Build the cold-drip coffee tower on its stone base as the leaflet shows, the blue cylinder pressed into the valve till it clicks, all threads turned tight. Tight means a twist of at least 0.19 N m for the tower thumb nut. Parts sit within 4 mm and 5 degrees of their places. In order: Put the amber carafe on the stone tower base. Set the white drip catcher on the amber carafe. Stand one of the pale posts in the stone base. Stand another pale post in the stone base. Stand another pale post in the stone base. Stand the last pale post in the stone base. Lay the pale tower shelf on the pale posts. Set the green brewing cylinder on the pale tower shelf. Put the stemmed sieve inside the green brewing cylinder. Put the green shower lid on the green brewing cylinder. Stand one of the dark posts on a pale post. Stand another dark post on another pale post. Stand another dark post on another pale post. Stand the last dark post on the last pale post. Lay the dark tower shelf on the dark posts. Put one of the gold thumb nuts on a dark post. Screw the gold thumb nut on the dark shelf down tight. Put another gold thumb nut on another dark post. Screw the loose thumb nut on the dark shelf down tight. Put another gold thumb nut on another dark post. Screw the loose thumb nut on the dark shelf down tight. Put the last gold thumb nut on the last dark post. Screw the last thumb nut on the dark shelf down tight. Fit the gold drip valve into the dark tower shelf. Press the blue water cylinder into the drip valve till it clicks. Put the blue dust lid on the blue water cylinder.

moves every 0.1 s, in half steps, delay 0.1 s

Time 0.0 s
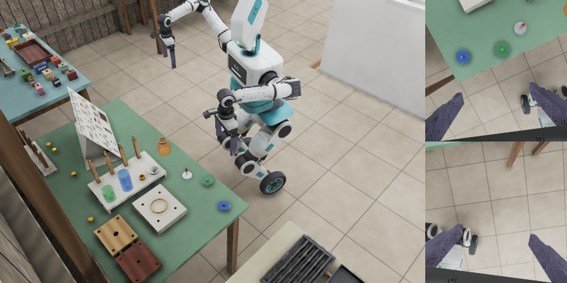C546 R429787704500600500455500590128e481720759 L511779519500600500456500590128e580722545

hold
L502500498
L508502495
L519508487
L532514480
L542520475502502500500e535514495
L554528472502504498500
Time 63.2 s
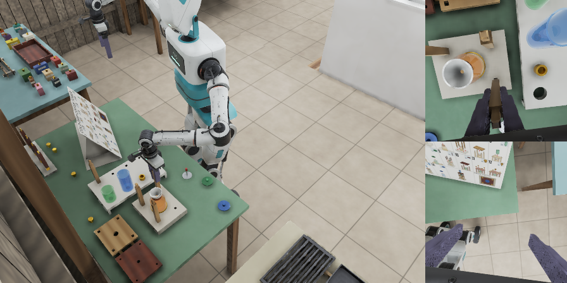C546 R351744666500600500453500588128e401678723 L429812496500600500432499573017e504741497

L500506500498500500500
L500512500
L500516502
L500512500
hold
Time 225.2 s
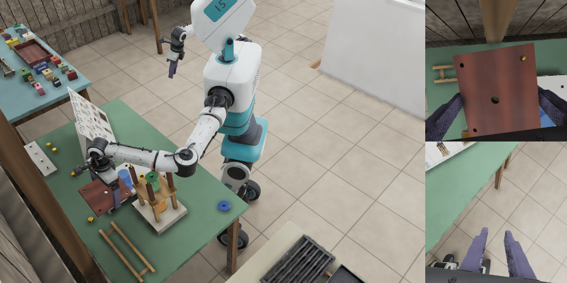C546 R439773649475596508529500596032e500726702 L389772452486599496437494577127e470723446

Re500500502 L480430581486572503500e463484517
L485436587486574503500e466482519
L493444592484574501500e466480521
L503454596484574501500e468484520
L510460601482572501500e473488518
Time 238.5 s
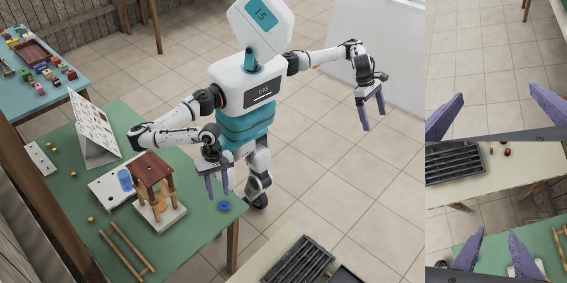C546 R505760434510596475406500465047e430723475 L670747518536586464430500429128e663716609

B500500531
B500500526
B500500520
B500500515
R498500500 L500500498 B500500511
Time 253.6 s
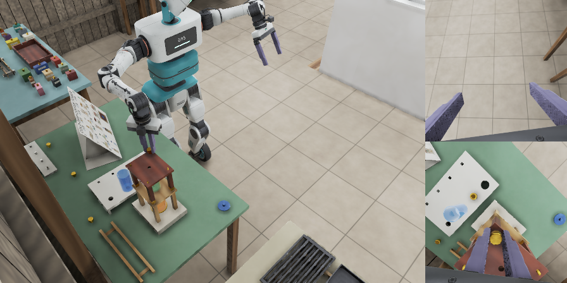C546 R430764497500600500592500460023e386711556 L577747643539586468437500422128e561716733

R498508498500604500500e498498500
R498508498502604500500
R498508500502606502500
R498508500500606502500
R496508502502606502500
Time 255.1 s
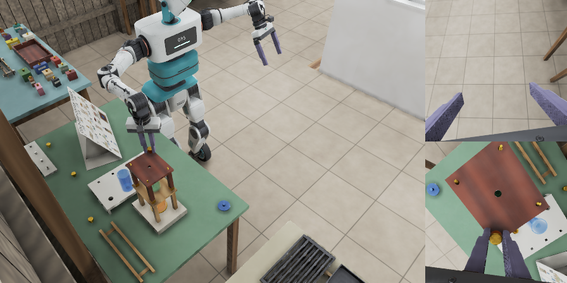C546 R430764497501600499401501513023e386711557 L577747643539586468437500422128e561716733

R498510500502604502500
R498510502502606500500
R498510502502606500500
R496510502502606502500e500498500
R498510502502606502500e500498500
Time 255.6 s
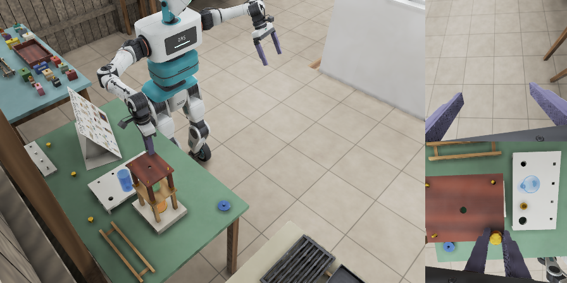C546 R430764497501600499465501594023e385710557 L577747643539586468437500422128e561716733

R498510500502604502500e502500500
R498510500502604500500e502500498
R498510500502598500510e500504500
R498510502502562500500e500502498
R500510502502524500500
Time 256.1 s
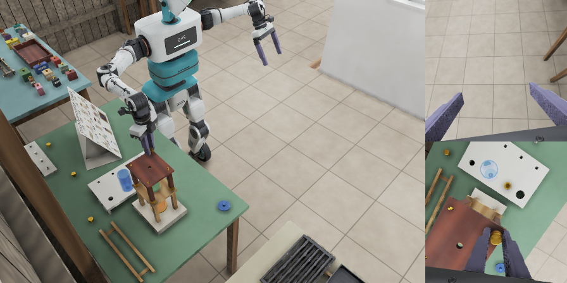C546 R430764497501600499549501587023e385710557 L577747643539586468437500422128e561716733

hold
R500498500500492500500
R500494500500456500500
R500492500500418500500
R500494500500400500500
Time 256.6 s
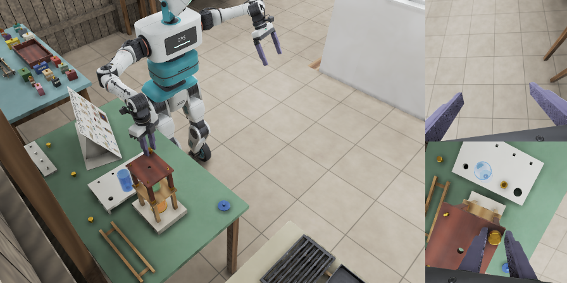C546 R430765497500600500545500589033e385710557 L577747643539586468437500422128e561716733

R500498500500396500500
R500500500500396500500e504496498
R500500500500396500500
R500498500500396500500
R498500500500396500500
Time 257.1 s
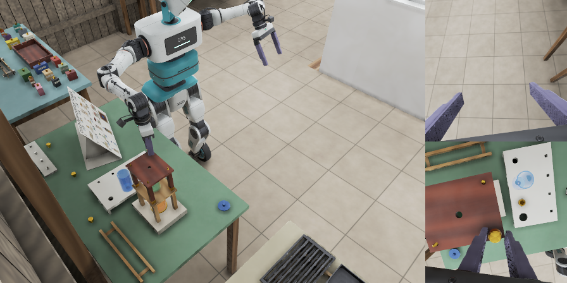C546 R430764497500600500452501588033e385710557 L577747643539586468437500422128e561716733

R500500500500396500500e500500500
R500500500500396500500
R500500500500396500500
R500500500500396500500e502496500
R500500500500396500500
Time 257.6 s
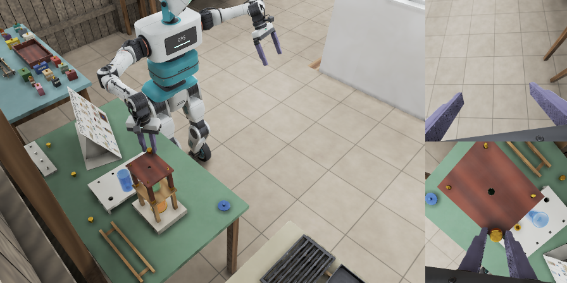C546 R430764497501600500400501508033e385711557 L577747643539586468437500422128e561715733

R500500500500396500500
R500502500500396500500
R500500500500396500500
R500500500500396500500e502496500
R500500500500396500500
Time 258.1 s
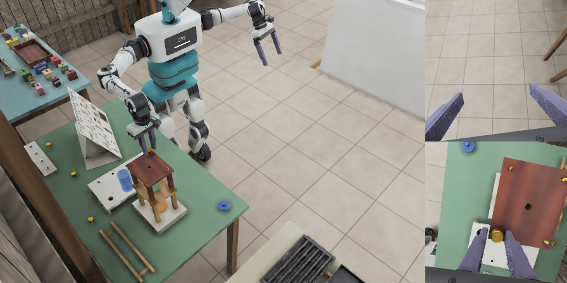C546 R430764497500600500446500416033e386711557 L577747642539586468437500422128e561716733

R500500500500396500500
R500500500500396500500
R500500500500396500500
R500500498498396500500e498496500
R500500500500396500500
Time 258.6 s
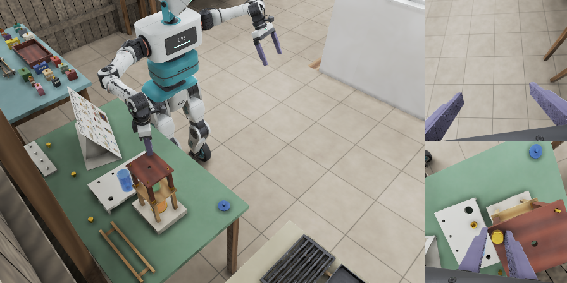C546 R430764497500600500541500409033e386711556 L577747642539586468437500422128e561716733

R500500500500404498467
R500502500500440498500
hold
hold
R500500500500500500500
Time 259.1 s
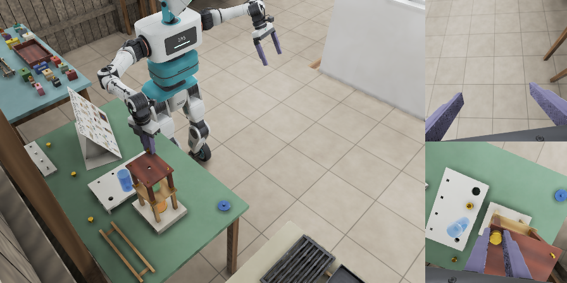C546 R430764497500600500583500445023e386712556 L577747642539586468437500422128e561716733

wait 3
R500504500
R500508500500508500500
R500510500500544500500
R500510498500582500500e498498500
R498510498500600502500e500496500
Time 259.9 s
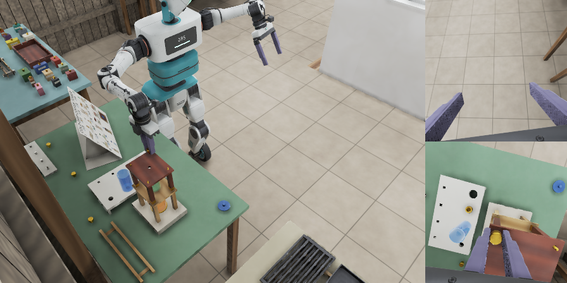C546 R430764497501600500569499428023e386712556 L577747643539586468437500422128e561716733

R498510500500606502500
R498510500502606500500
R498510500502606500500
R498510500502606500500e500498500
R498510502502606502500e500494502
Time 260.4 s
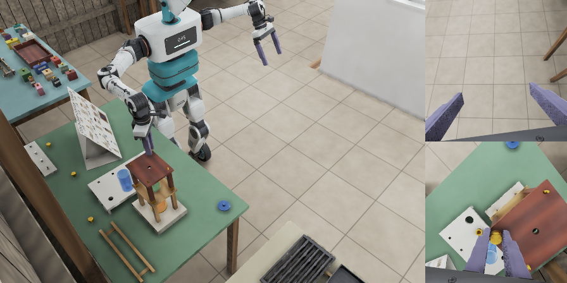C546 R430764497501600499478499402023e386712556 L577747643539586468437500422128e561716733

R498510502502606502500
R498510500502606500500
R498510500502606500500
R498510500502604500500
R498510502502604500500e500496498
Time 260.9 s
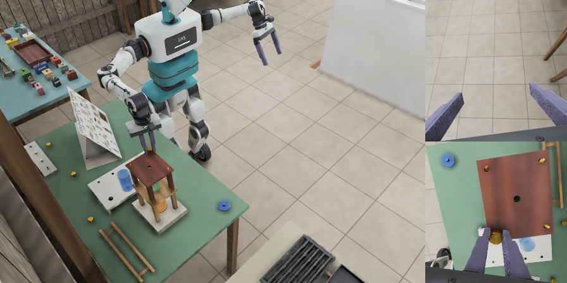C546 R430764497501600499404500473023e386711557 L577747643539586468437500422128e561716733

R498510502502606500500
R498510500502606502500
R498510500502606502500
R498510502502606500500
R498510502502606500500
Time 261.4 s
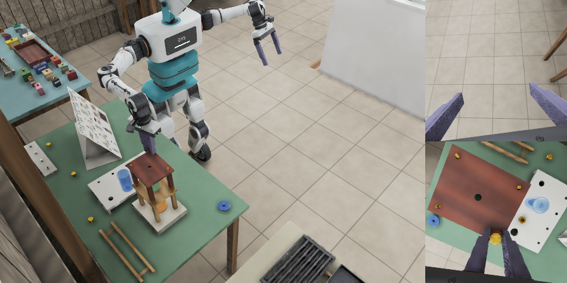C546 R430764497501600499425501566023e385711557 L577747643539586468437500422128e561716733

R498510502502606502500e502496500
R498510502502606502500
R498510502502606500500
R498510502504606500500
R498510502504604500500
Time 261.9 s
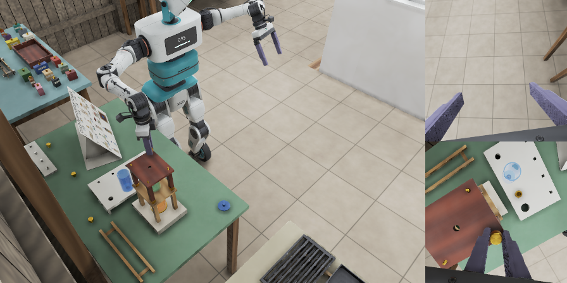C546 R430764497501600499504501600023e385710557 L577747643539586468437500422128e561716733

R500510500502598500510e502494500
R500510500502562500500e502494500
R500510500502522500500e502502498
hold
hold
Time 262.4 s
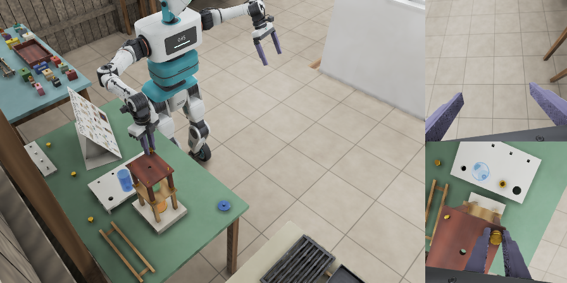C546 R430764497501600499557500582023e385710557 L577747643539586468437500422128e561716733

hold
hold
hold
R500498502500494500500
R500494502500458500500
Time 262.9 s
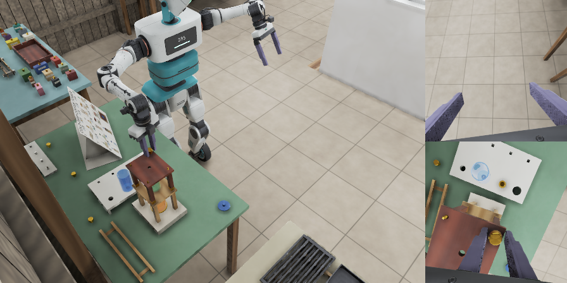C546 R430766497500600500556500583033e385710557 L577747642539586468437500422128e561716733

R500492500500418500500
R500494500500400500500
R500498500500396500500
R500500500500396500500e502496500
R500500500500396500500
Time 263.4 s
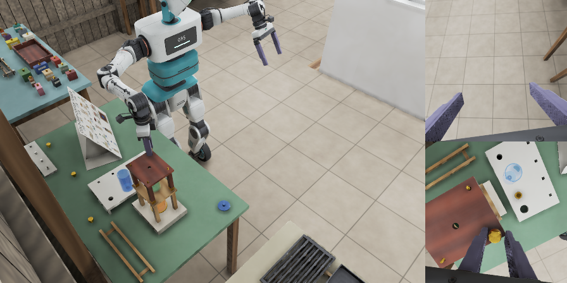C546 R430765497500600500480500598033e385711557 L577747643539586468437500422128e561715733

R500498500500396500500
R500500500502396500500
R500500500500396500500
R500502500500396500500e500498500
R498500500500396500500
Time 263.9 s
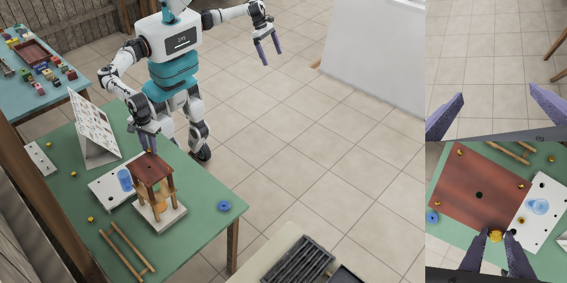C546 R430764497500600500407500537033e386711557 L577747642539586468437500422128e561716733

R500498500500396500500
R500500500500396500500
R500502500500396500500e500496500
R500502500500396500500
R500500500500396500500
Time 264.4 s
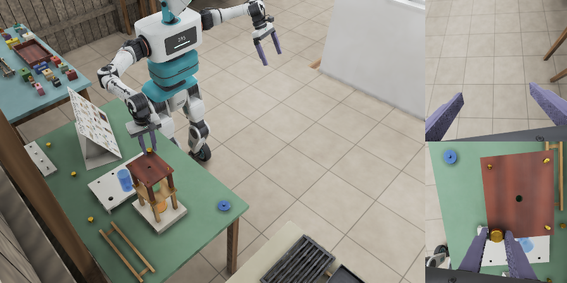C546 R430765497500600500418500443033e386711557 L577747642539586468437500422128e561716733

R500500500500396500500
R500500500500396500500
R500500500500396500500e502494500
R500500500500396500500
R500500500500396500500
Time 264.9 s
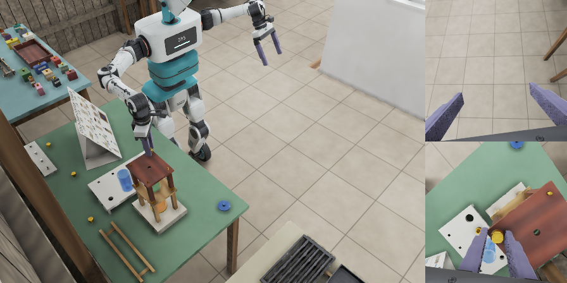C546 R430764497500600500503500400033e386711557 L577747643539586468437500422128e561716733

R500500500500396500500
R500500500500396498500
R500500500500404500467
R500500500500440500500e502494500
hold
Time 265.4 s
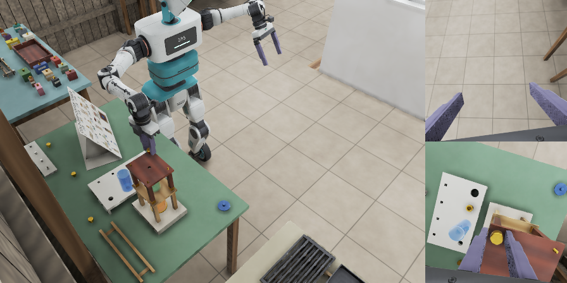C546 R430764497500600500581500442033e386712556 L577747642539586468437500422128e561716733

hold
hold
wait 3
R498504500
R498510500500506500500
R500510498500542500500
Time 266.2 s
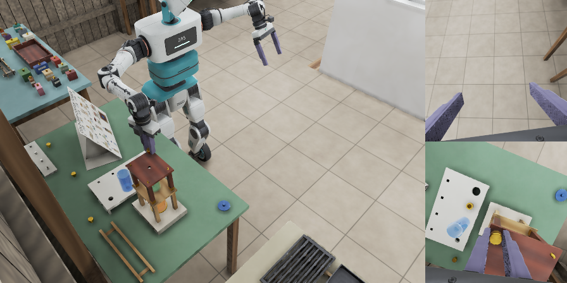C546 R430764497500600500583500444023e386711557 L577747643539586468437500422128e561716733

R500510498500582500500
R498510498500602500500
R498510500500606502500
R498510500500606502500e498498500
R498510500500606502500e498496500
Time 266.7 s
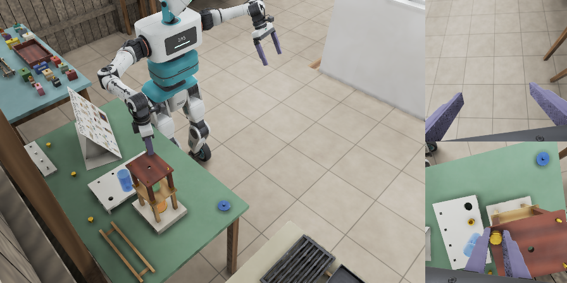C546 R430764497501600500527500404023e386712556 L577747643539586468437500422128e561716733

R496510500502606500500e498500500
R498510500502606500500e500502500
R498510500502606500500e500502500
R498510500502606502500e500502502
R498510500502606502500e502500500
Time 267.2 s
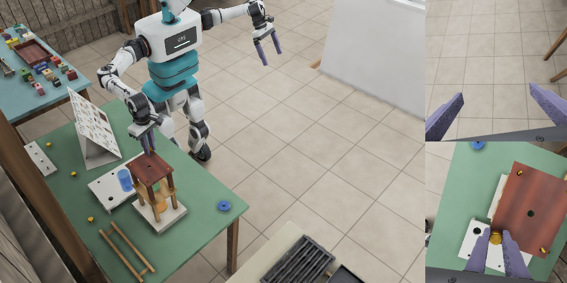C546 R430764497501600499435500424023e385711557 L577747643539586468437500422128e561716733

R498510500502604502500
R498510502502604500500
R498510502502606500500
R498510500502606502500
R498510500502606502500e502500500
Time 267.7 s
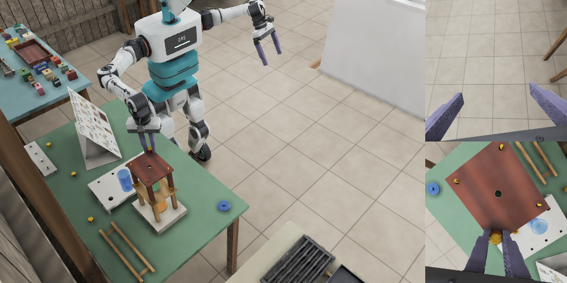C546 R430764497501600499403501522023e386711557 L577747643539586468437500422128e561716733

R498510502502606502500e496498504
R496510502502606502500e498500502
R496512502502606502500e500502500
R498510500502606502500e500502502
R498510502502606500500e500502498
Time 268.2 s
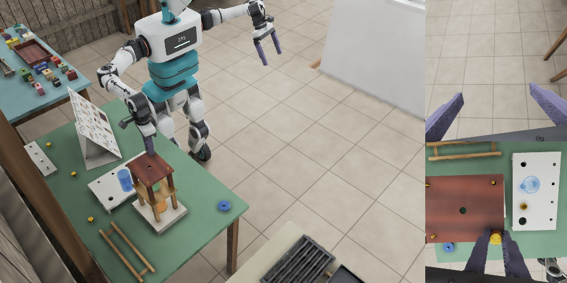C546 R430765497501600499456501590023e385710557 L577747643539586468437500422128e561716733

R498510502502606500500e500502498
R498510502502606500500e500502498
R498510502504598500510e504500498
R500510502504560500500
R500510500502522500500
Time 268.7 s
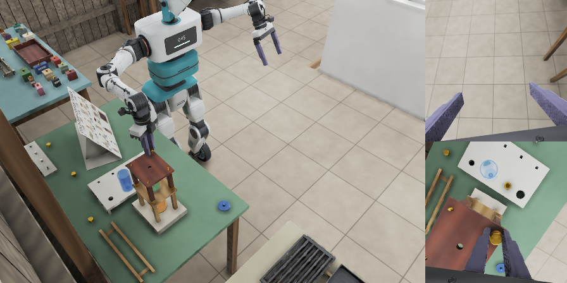C546 R430765497501600499549501587023e385710557 L577747643539586468437500422128e561716733

hold
R500500500500494500500
R500494502500456500500
R500492502500416500500
R500494500500400500500
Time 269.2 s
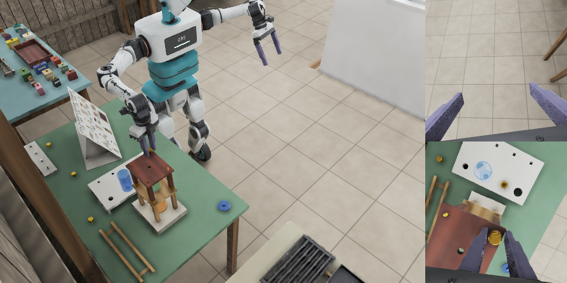C546 R430765497500600500545500589033e385710557 L577747643539586468437500422128e561716733

R500498500500396500500
R500500500500396500500e504496498
R500500500500396500500
R500500500500396500500
R500502500500396500500
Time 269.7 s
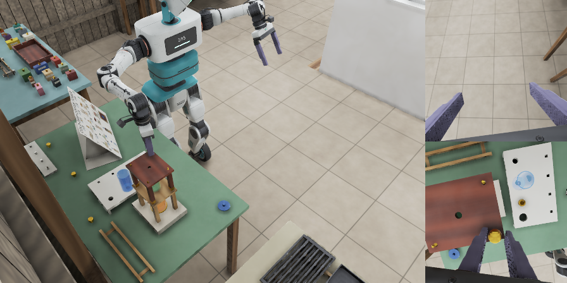C546 R430765497500600500452501588033e385710557 L577747642539586468437500422128e561716733

R500500500500396500500e500498500
R500500500500396500500
R500500500500396500500
R500500500500396500500
R500500500500396500500e504494498
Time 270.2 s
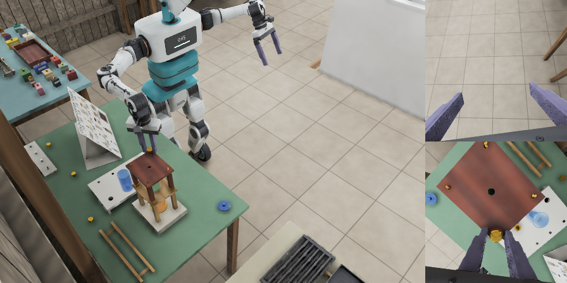C546 R430765497500600500400500508033e385711557 L577747643539586468437500422128e561715733

R500500500500396500500
R500500500500396500500
R500500500500396500500
R500500500500396500500
R500500500500396500500e502496500
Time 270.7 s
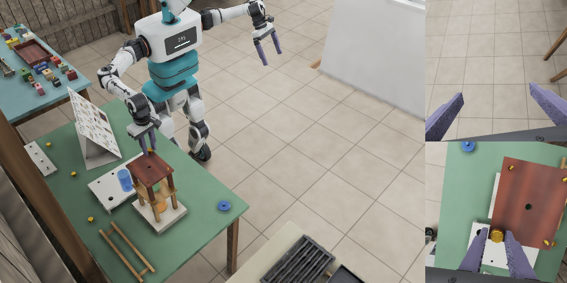C546 R430765497500600500439500421033e386711557 L577747643539586468437500422128e561716733

R500500500500396500500
R500500500500398500500
R500502500500398500500
R500500500500396500500
R500500500500396500500e496498504
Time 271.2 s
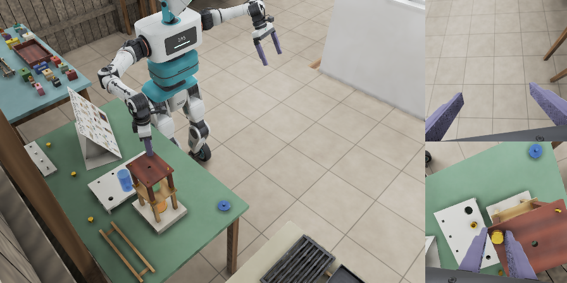C546 R430765497500600500531500405033e386712556 L577747642539586468437500422128e561716733

R500500500500402498467
R500500498500440498500
R498500500500480500500
R500500500
hold
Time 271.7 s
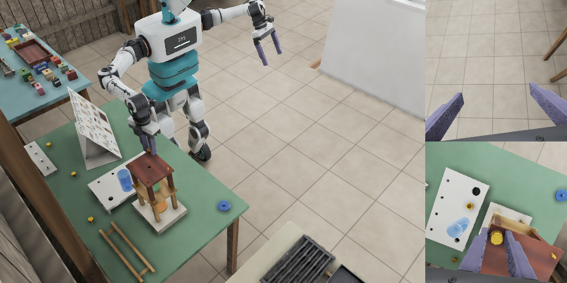C546 R430765497500600500583500445024e386712556 L577747642539586468437500422128e561716733

hold
hold
R500504500
R500508500500506500500
R500510500500542500500
R500510498500580500500
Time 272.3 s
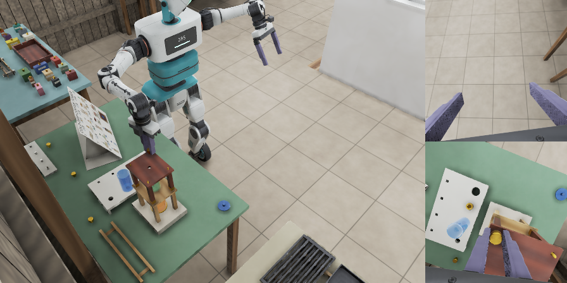C546 R430765497500600500580500440023e386712556 L577747643539586468437500422128e561716733

R498510498500598500500e494500502
R498510500500602500500e496494500
R498510500500604502500
R498510500500604502500
R498510500502602500500
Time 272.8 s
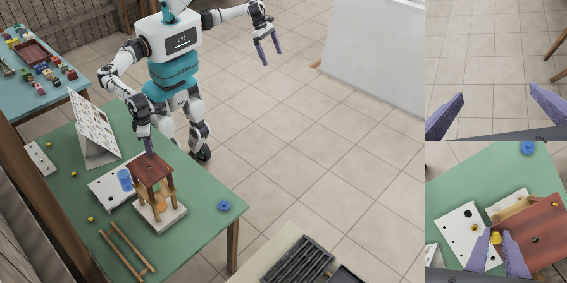C546 R430765497500600499501499400023e385711557 L577747643539586468437500422128e561716733

R496510500502602500500
R498510500502602502500e502498500
R498510500502602502500e502496500
R498510500502604502500
R498510500502604500500
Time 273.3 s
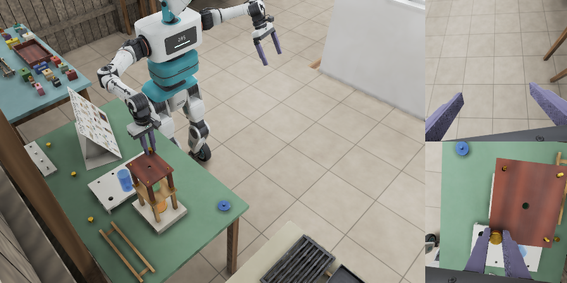C546 R430765497501600499419500442023e385711557 L577747643539586468437500422128e561715733

R498510502502602500500
R498510502502602502500
R498510502502602502500e502496500
R498510502502602502500
R496510502502604500500
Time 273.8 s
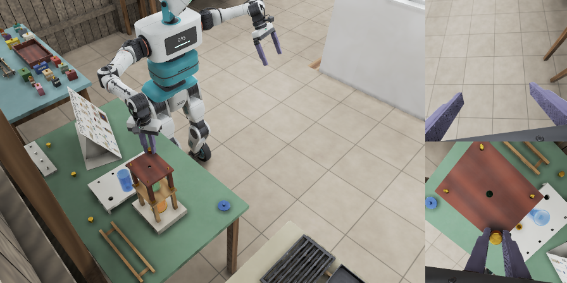C546 R430765497501600499406501533023e385711557 L577747643539586468437500422128e561716733

R496510502502604500500
R498510500502602502500
R498510502504602502500e504496500
R498510502502602502500
R498510500502602502500
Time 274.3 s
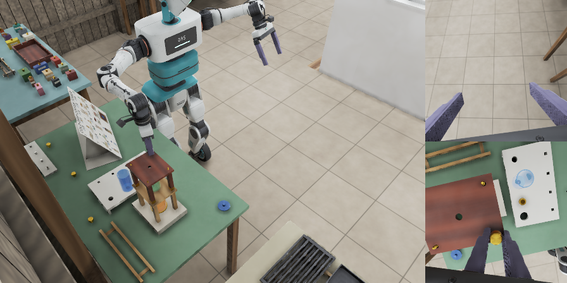C546 R430765497501600499473501596023e385711557 L577747643539586468437500422128e561716733

R498508500502604500500
R500506500502598500500
R500504500502562500500
hold
hold
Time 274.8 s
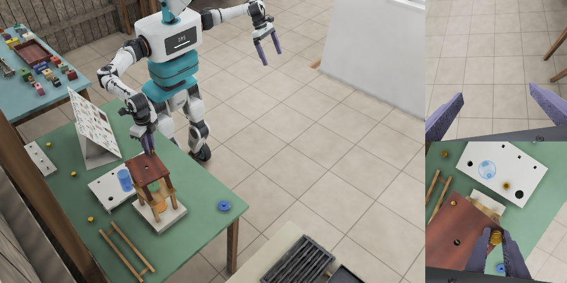C546 R430765497500600500544500590023e385711557 L577747643539586468437500422128e561716733

hold
R500504500500502500510
hold
hold
R500504498
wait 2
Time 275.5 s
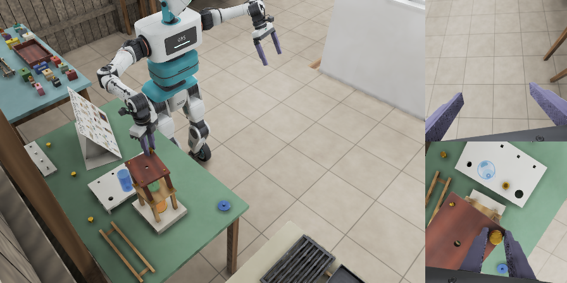C546 R430765497500600500545500589033e385711557 L577747643539586468437500422128e561716733

R500500500500492500500
R500496500500474500500e500494502
R500496500500470500467
R500498500500484500500
hold
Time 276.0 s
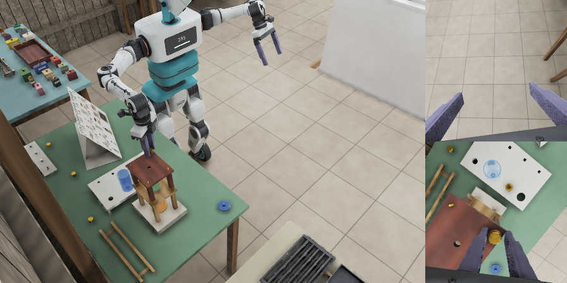C546 R430765497500600500531500595029e385710557 L577747643539586468437500422128e561716733

hold
hold
R500504500
R500506500500516500500
R500506500500542500500
R500506500500546500500
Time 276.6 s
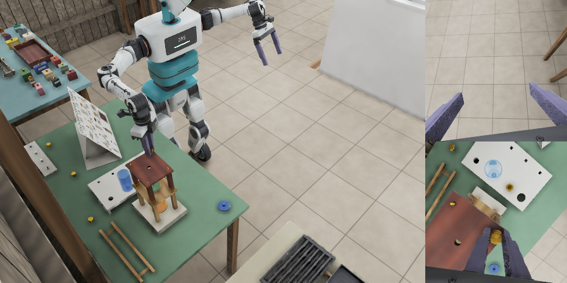C546 R430765497500600500539500592023e385710557 L577747643539586468437500422128e561716733

R500506500500526500500
hold
hold
R498506498500496500500
R498506498500488500500
